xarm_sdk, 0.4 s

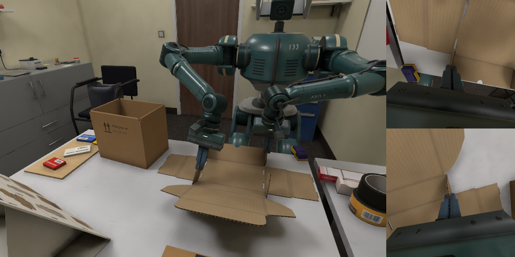R 558 -207 69, 29 -15 -95, -6 -99 14, 2. L 407 0 79, -22 0 -98, 2 -100 0, 2. Base. Camera 1105 -47 478, -86 -28 -43, -30 95 -2
right.set_servo_cartesian([557.7, -206.9, 68.9, 171.5, -17.0, -1.1])
right.set_gripper_position(16)
left.set_servo_cartesian([407.0, 0.1, 78.6, -179.8, 12.7, 0.9])
left.set_gripper_position(16)
base.move(0.0, 0.0, 0.0)

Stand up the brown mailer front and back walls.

right.set_servo_cartesian([542.8, -202.6, 67.0, 169.0, -29.4, -2.4])
right.set_gripper_position(0)
left.set_servo_cartesian([432.5, 1.4, 72.2, -179.9, 28.5, 1.2])
left.set_gripper_position(0)
base.move(-0.1, -0.1, 0.0)
